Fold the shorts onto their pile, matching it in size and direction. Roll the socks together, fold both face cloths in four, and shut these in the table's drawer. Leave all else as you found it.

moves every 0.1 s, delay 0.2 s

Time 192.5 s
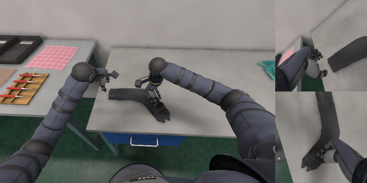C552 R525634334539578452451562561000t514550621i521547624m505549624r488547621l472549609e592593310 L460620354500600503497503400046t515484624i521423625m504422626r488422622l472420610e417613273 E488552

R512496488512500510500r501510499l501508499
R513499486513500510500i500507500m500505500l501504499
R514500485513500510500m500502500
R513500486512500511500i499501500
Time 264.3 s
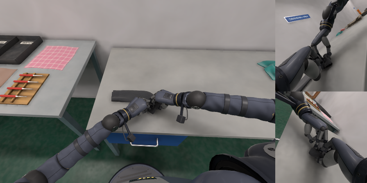C552 R525639334476596514417472549012t515531625i521557626m504559626r488558622l472563609e627576284 L517638331553574542442567454000t521456580i518456623m506455576r490460566l478462560e416626250 E488552

Rt500504499i500498499m500493499r500494500l500494500 Li499495501
Ri500499498m500493499r500494500l500494500 Li499495501
Rt500507499i500496499m500498499l500494500 Li499495501
Rt500512497i500491497m501497498 Li499494501
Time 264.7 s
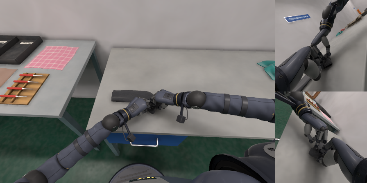C552 R525639334476596514417472549008t515532626i521554627m504555626r488551622l472555610e627576284 L517638331553574542442567454000t521456580i518454624m506457575r490460566l478462560e416626250 E488552

Rt501515496i499489497
Ri499489496m500496498 Li499494502
Li498494502
Li499495501
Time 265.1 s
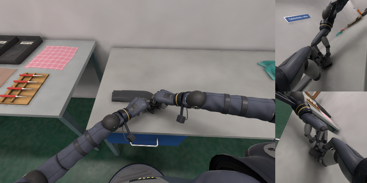C552 R525639334476596514417472549006t515533625i522553627m504555626r487548622l472549610e627576284 L517638331553574542442567454000t521456580i517453624m506457575r490460566l478462560e416626250 E488552

Li499498500
Li500502499
Li500501500
hold
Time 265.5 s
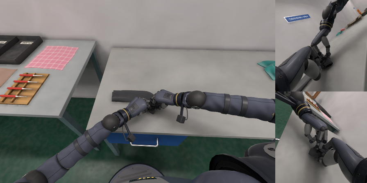C552 R525639334477596514417472549006t515533625i522553626m503555626r487548622l472549610e627576284 L517638331553574542442567454000t521456580i517450625m506457575r490460566l478462560e416626250 E488552

L499498500
L498494498
L495490496
L491487494500499500500i500501500
L489485492500497500500
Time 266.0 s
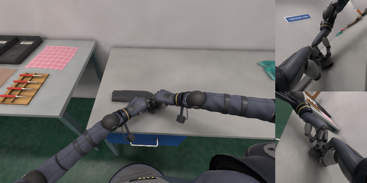C552 R525639334476596514417472549006t515533625i522553626m503555626r487548622l472549610e627576284 L517638331553574542442567454000t521456580i517452625m506457575r490460566l478462560e416626249 E488552

L488487489500491501500
L488490488499486501500i500499500
L487492487499484501500
L485494487499484501500
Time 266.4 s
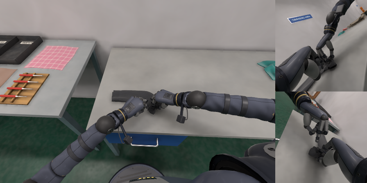C552 R525639334477596514417472549006t515533625i522553626m503554626r487548622l472549610e627576284 L512631327549574545445567450000t521456580i517453624m506457575r490460566l478462560e417628241 E488552

L484495486499484501500i500501500
L486497486499485501500i500502500
L489499489499489501500i500501500
L493500493500493501500i500499500
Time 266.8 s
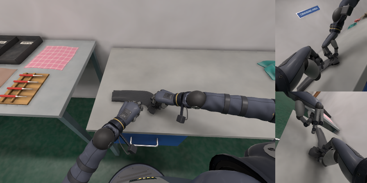C552 R525639334476596514417472549006t515533625i522553626m503554626r487548622l472549610e627576284 L505628321537576554458565437000t521456580i517452624m506457575r490460566l478462560e431634220 E488552

hold
L500500500500499500500
hold
L500500500i500498501
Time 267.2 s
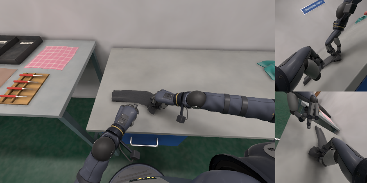C552 R525639334476596514417472549006t515533625i522553626m503554626r487548622l472549610e626576284 L501628318530576557465565432000t521456580i517453624m506457575r490460566l478462560e439633210 E488552

R500501501499500499500t501516495i498489496m501495498
R499499502497500497500t501519494i498488496
R498496503496499494500e495495512
R496492503495498491500
